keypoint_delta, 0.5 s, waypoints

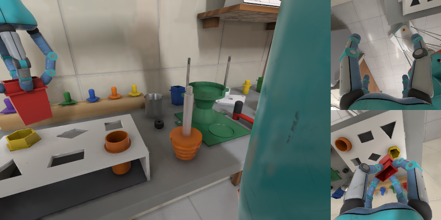R -232 63 243, -2 100 2, -79 -2 61, 20, tips 0 -16 122, 28 0 123, 0 17 123, -27 0 123. L -342 -88 -31, 0 100 0, 56 0 83, 126, tips 0 73 123, 73 0 123, 0 -73 123, -73 0 123. Base. Head -56 25. Camera 241, 0 43 90, 100 0 0

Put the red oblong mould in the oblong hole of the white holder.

R570513449479500503520501501t500508496i488500496m500487494r512500496 L500501500 B500500500
